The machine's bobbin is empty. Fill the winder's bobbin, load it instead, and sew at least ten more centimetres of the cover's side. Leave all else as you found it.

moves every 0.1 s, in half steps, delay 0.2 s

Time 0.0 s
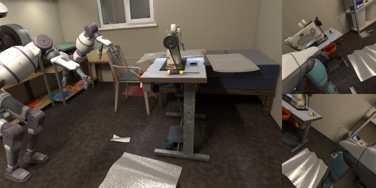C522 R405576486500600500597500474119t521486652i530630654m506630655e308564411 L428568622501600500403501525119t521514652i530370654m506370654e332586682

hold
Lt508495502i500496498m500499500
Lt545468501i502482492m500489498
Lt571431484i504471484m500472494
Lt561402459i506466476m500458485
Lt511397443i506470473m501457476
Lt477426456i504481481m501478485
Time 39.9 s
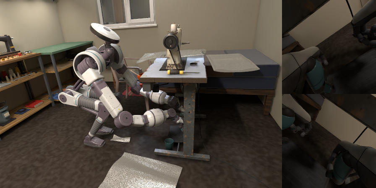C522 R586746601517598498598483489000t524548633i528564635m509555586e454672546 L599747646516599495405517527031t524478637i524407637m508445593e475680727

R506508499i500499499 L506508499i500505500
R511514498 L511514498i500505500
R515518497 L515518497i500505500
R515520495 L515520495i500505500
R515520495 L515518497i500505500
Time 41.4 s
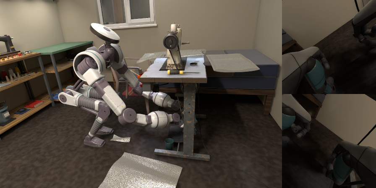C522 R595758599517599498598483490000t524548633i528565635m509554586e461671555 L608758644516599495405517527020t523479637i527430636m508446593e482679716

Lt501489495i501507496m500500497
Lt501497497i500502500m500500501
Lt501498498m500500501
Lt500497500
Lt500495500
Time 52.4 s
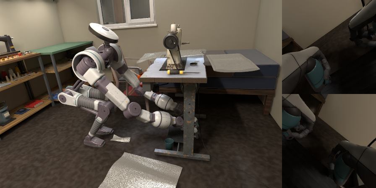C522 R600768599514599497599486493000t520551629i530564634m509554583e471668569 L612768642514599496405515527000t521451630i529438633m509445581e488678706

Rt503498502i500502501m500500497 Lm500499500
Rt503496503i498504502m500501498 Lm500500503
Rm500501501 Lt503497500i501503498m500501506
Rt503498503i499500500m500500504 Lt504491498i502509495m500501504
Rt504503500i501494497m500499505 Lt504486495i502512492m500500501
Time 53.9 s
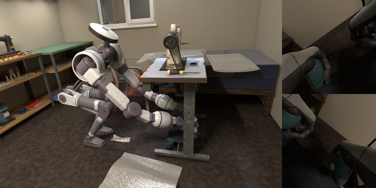C522 R600768599514599496599486493000t520550629i529566635m509555581e471668569 L613768642514599496405515527000t521451630i528438634m509445583e488678706

Rt505510496i502488492m500500499 Lt503496500i501501499
Rt504506499i500493496m500500496 Lt502500502i500497502m500500497
Rt504502501i500498500 Lt502501502i499496502m500499499
Rt504498503i501502502m500500497 Lm500500502
Rt503497503i498504503m500501498 Li500499500m500500504
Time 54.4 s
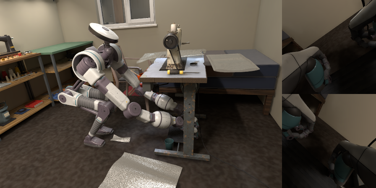C522 R600768599514599497599486492000t520550629i530563632m509555581e471668569 L613768642514599496405515527000t521452630i529436634m509445578e488678706

Ri499503502m500501501 Lt503497500i501503498m500501505
Rm500500504 Lt504491498i502509495
Rt503500502i500497498m500499505 Lt504486495i502513492m500499500
Rt504505499i502491495 Lt504489496i500509494m500500496
Rt505510496i503487492m500500499 Lt503493498i500504498m500500496
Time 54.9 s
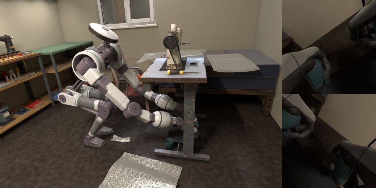C522 R600768599514599497599486493000t520550629i529566635m509555582e471668569 L612768642514599496405515527000t522451630i531438633m509446583e488678706

Rt504506499i500492496m500500496 Lt503498500i501500500m500500497
Rt504502501i501497499 Lt502502502i500496502m500499497
Rt504498502i501502501m500500497 Lm500499500
Rt503497503i499504502m500501498 Lt502501502m500500503
Rm500501501 Lt503497501i500502499m500501506
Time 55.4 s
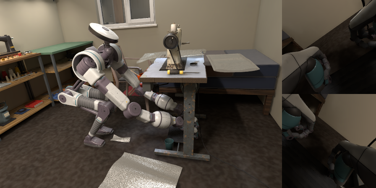C522 R600768599514599497599486492000t520550629i531563633m509555580e471668569 L613768642514599496405515527000t521452630i529436634m509445578e488678705

Rm500500504 Lt504491498i502509495
Rt504503500i501494497m500499505 Lt505486495i503513492m500500501
Rt505508498i502489494m500500502 Lt504489496i500509494m500500496
Rt505510497i502488493m500500498 Lt503493498i500503498
Rt504506499i497495497m500500496 Lt503498501i501499501m500500497
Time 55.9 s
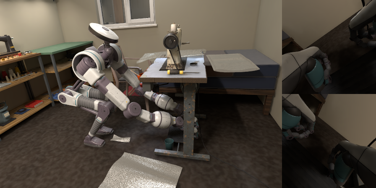C522 R600768599514599496599486493000t520551629i531564634m509555583e471668569 L612768642514599496405515527000t521451630i529438633m509445583e488678706

Rt504501501i497501501m500500496 Lt502502502i500496502m500499497
Rt505497502i500503502m500500497 Lm500499500
Rt505496503i500504503m500501499 Lm500500503
Rt504496503i500503502m500500502 Lt503496500i501504498m500501505
Rm500500504 Lt504490497i502510494
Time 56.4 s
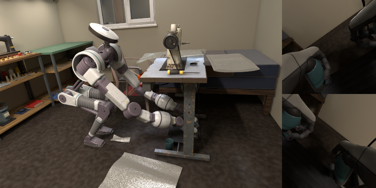C522 R600768599514599497599486492000t520550629i530565634m509555578e471668569 L613768642514599496405515527000t521452630i529434635m509445580e489677706

Rt503501501i500496497m500499505 Lt504486495i502513492m500499500
Rt504507499i501490494 Lt504490497i499507496m500500496
Rt505511496i502487492m500500499 Lt503494499i498501499m500500496
Rt504508498i500491495m500500496 Lt503499501i499498501m500500497
Rt504504500i500496499 Lt502502502i498495502m500499498
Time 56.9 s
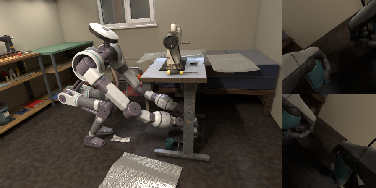C522 R600768599514599497599486493000t520551629i531563633m509554583e471668569 L612768642514599496405515527000t521451630i531439632m509445580e488678706

Rt504500502i500501501m500500497 Li499497502m500500501
Rt503496503i497505503m500501497 Lt502501502m500500504
Rm500501501 Lt503496500i501504498m500501506
Rm500500504 Lt504490497i502510494m500500504
Rt503499502i500498499m500499506 Lt504486495i502513492m500500499
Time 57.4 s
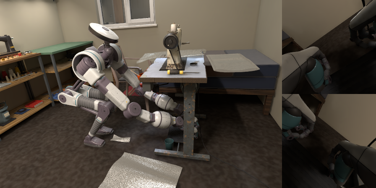C522 R600768599514599497599486492000t520550629i529565634m509555578e471668569 L613768642514599496405515527000t521452630i529435635m509445581e488677706

Rt504505500i502493496 Lt504490497i500507496m500500496
Rt505510497i503488492m500500501 Lt503494499i498501499
Rt504508498i501491494m500500496 Lt503499501i498497501m500500497
Rt504504500i502496498 Lt502502503i496495503m500499497
Rt503499502i500500501m500500496 Li499497502m500499501
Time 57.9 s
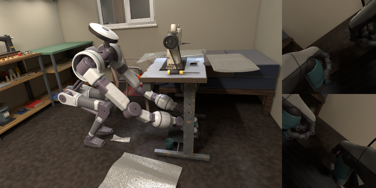C522 R600768599514599497599486492000t520551629i528563633m509555583e471668569 L612768642514599496405515527000t521451630i531438633m509445580e488678706

Rt503496503i497505503m500501497 Lt502501502m500500504
Rm500501500 Lt503496500i501504498m500501506
Rm500500504 Lt504490497i502510494m500501503
Rt503501502i500496498m500499506 Lt504486495i502513492m500500499
Rt504507498i501490494m500500504 Lt504490497i499507496m500500496
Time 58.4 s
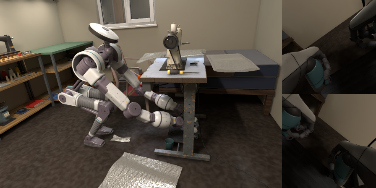C522 R600768599514599497599486492000t520550629i530566635m509555579e471668569 L613768642514599496405515527000t521452630i530437634m509445583e488678706

Rt505511496i502487492m500500499 Lt503494499i498501499
Rt504508498i500491495m500500496 Lt503499501i499498501m500500497
Rt504504500i500496499 Lt502502502i496494503m500499497
Rt504500502i500501501m500500497 Li498496502m500499501
Rt503496503i497505503m500501497 Li499498501m500500504
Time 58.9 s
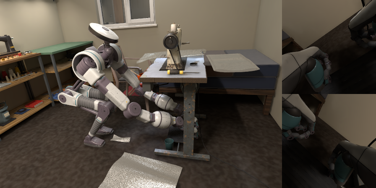C522 R600769599514599497599486492000t520551629i532561632m509555580e470668569 L613768642514599496405515527000t521452630i530436634m509445578e488678706

Rm500501500 Lt502498501i500502499m500501506
Rm500500504 Lt503492498i501508495
Rt504500502i501498499m500499506 Lt504486495i502513492m500500501
Rt504505499i502492495 Lt504488496i502510494m500500497
Rt505511497i502487492m500500501 Lt503492499i501505498
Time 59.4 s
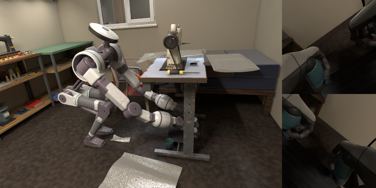C522 R600768599514599497599486492000t520550629i529566635m509555581e471668569 L612768642514599496405515527000t521451630i529438633m509445584e488678706

Rt504507499i500492495m500500496 Lt503497500i501500500m500500496
Rt504503501i500497499 Lt503501502i501496502m500500497
Rt504499502i501501501m500500496 Lt502501502m500499499
Rt503496503i498504503m500501498 Lt502501502m500500503
Ri499503502m500501501 Lt502498501i500502499m500500505
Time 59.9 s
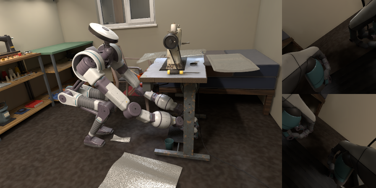C522 R600768599514599497599486492000t520551629i531563633m509555579e471668569 L613768642514599496405515527000t521452630i529435635m509445578e488678706

Rm500500504 Lt503492498i501508495
Rt503500502i500498499m500499505 Lt504486495i502513492m500500501
Rt504505499i501492495 Lt504488496i501510494m500500497
Rt505511496i502487492m500501500 Lt504493498i501504498
Rt504507498i501492495m500500496 Lt503497500i501500500m500500496
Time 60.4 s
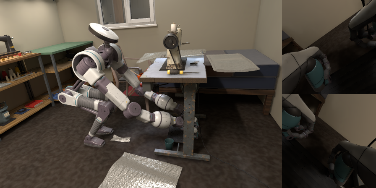C522 R600768599514599497599486492000t520551629i530565635m509555583e471668569 L612768642514599496405515527000t521451630i528438633m509445583e488678706

Rt504503500i501497498m500500496 Lt502501502i500496502m500500497
Rt504499502i501501501m500500497 Lm500499499
Rt503496503i498504502m500501498 Lt502501502i500498501m500500503
Ri499503502m500500501 Lt502500502m500500505
Rt503497503m500500504 Lt503494499i501506497m500501505
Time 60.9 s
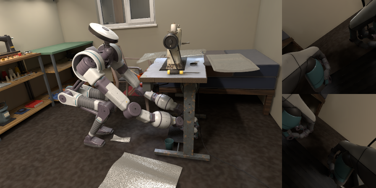C522 R600768599514599497599486492000t520551629i530564633m509555579e471668569 L613768642514599496405515527000t521452630i529435635m509445578e488678706

Rt503501502i500497499m500499505 Lt504488496i502512493m500500502
Rt504506499i502491495 Lt505486495i502512493m500499498
Rt505511496i503487492m500500499 Lt504491498i502506497m500500496
Rt504508498i500491495m500500496 Lt503496499i501501499m500500496
Rt504504500i500496499 Lt502500501i500497501m500500497
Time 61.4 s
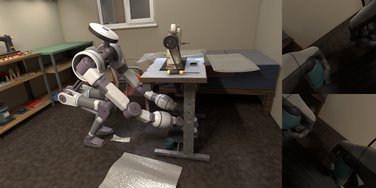C522 R600768599514599497599486492000t520551629i531563632m509555583e471668569 L612768642514599496405515527000t521451630i529438633m509445581e488678706

Rt504500502i500501501m500500497 Lt502501502i499496502m500499498
Rt504496503i497506503m500501497 Lm500500502
Rt503496503m500501500 Li500499500m500501505
Rt503497503m500500503 Lt503494499i501506496m500501505
Rt503501501i500497498m500499506 Lt504488496i502512493m500500502
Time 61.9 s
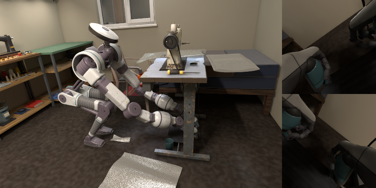C522 R600768599514599497599486492000t520551629i530565634m509555578e471668569 L613768642514599496405515527000t521452630i529434635m509445580e488677706

Rt504507499i501491495 Lt504487495i502512493m500499498
Rt505511496i502487492m500501500 Lt504491498i502506497m500500496
Rt505508498i500491495m500500496 Lt503496500i501501500m500500496
Rt505504499i501496498m500500496 Lt502500502i500497502m500500497
Rt504500502i500500501m500500497 Lt502502502i499496502m500499499
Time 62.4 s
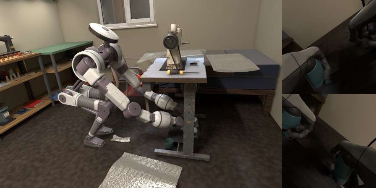C522 R600769600514599497599486492000t519551629i528563632m509555582e471668569 L612768642514599496405515527000t521451630i530438633m509445580e488678706

Rt503496503i497505503m500501497 Lm500500502
Rm500501500 Lt502501502i500499500m500500504
Rm500500504 Lt503496500i501504498m500501505
Rt503499503i500499500m500499506 Lt504490497i502510494
Rt504504500i501493496 Lt504486495i502513492m500500499
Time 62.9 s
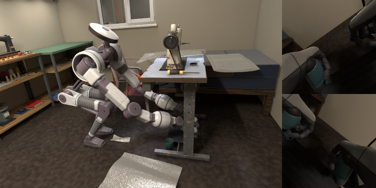C522 R600768599514599497599486492000t520550629i530566635m509556578e471668569 L613768642514599496405515527000t521452630i529434635m509445581e489677706

Rt505510497i502488492m500500501 Lt504489497i500507496m500500496
Rt504508498i501491494m500500496 Lt503494499i499502499
Rt504504500i502496498 Lt503499501i499498501m500500497
Rt503500502i500501501m500500496 Lt502502502i496495502m500499497
Rt503496503i497505503m500501497 Li498497502m500499501
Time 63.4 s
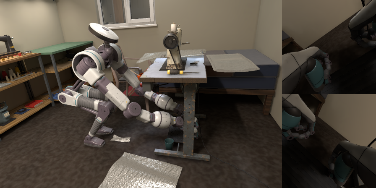C522 R600769599514599497599486492000t520551629i532562632m509555581e470668569 L612768642514599496405515527000t521451630i532438633m509445580e488678706

Rm500501501 Lm500500504
Rt503497503m500500504 Lt502499501i500501500m500501506
Rt503498503i500499500m500499505 Lt503493499i501507496
Rt504504500i501493496m500499504 Lt504487495i502512492m500500501
Rt504510497i501488492m500500501 Lm500500497
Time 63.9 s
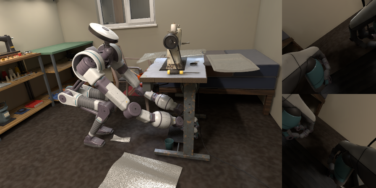C522 R600768599514599497599486492000t520550629i530566635m509555582e471668569 L613768642514599496405515527000t521452630i529436634m509446584e488677706

Rt505510497m500501497 Lt504492498i502505497
Rt504506499i501494497m500500496 Lt503496500i501501500m500500496
Rt504501501i502499500m500500497 Lt502501502i500497502m500500497
Rt503497503i501503502m500500497 Lm500499499
Rm500501499 Lm500499502
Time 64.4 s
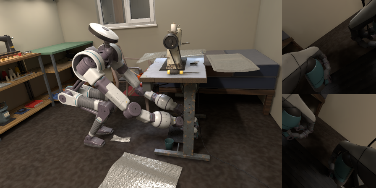C522 R600768599514599497599486492000t520551629i530563632m509555580e471668569 L612768642514599496405515527000t521451630i530437633m509445579e488678706

Rm500500502 Lt502499501i500501499m500500505
Rt503499503i500499500m500499505 Lt503493498i501507496
Rt504504499i502493496 Lt504487495i502512492m500500501
Rt505510496i502487492m500500501 Lt504488496i502510494m500499497
Rt505509497i501489493m500501497 Lt504493498i502504497m500500496
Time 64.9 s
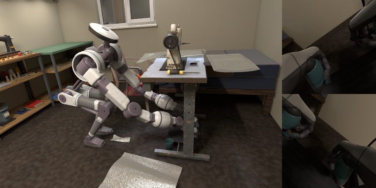C522 R600768599514599497599486492000t520551629i530565634m509555582e471668569 L613768642514599496405515527000t521451629i529437633m509445583e488678706

Rt504505499i501495498m500500496 Lt503497500i501500500m500500497
Rt504501501i502499500m500500497 Lt502501502i500496502m500499497
Rt503497503i501503503m500501497 Lt502502502i499496502m500499499
Rt503496503i499504502m500501499 Lm500501503
Rm500500503 Lt503496500i501504498m500501505
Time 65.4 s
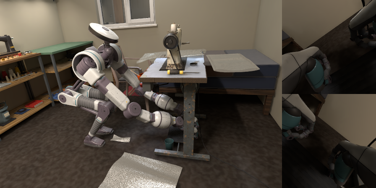C522 R600769599514599497599486492000t520551629i531563633m509555579e471668569 L613768642514599496405515527000t521452630i529435634m509444578e488677706

Rt503499502i500499499m500499506 Lt504490497i502510494m500501504
Rt504505500i501492496 Lt504486495i502513492m499500500
Rt505511496i502487492m500500501 Lt504489497i499508496m500500496
Rt505509498i501489494m500500496 Lt504493499i499503499
Rt504505500i502495498 Lt503498501i499499501m500500497
